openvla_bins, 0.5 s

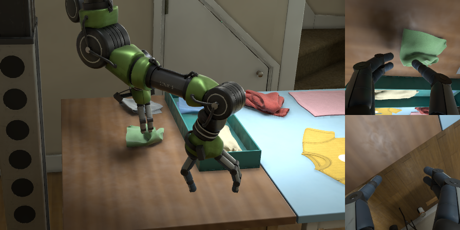R 100 169 1305, 23 87 43, 94 -10 -32, 90, tips 0 -54 146, 12 53 147, -12 53 146. L -88 30 1716, 8 88 47, -22 -45 87, 38, tips 0 29 145, 12 -27 146, -12 -27 146. Base. Camera 788, 4 -92 -39

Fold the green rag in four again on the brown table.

126 127 131 130 127 127 174 128 131 128 128 125 128 128 124 128 128 125 128 124 126 126 78 128 128 128 128 128 128 128 128 128 128 128 128
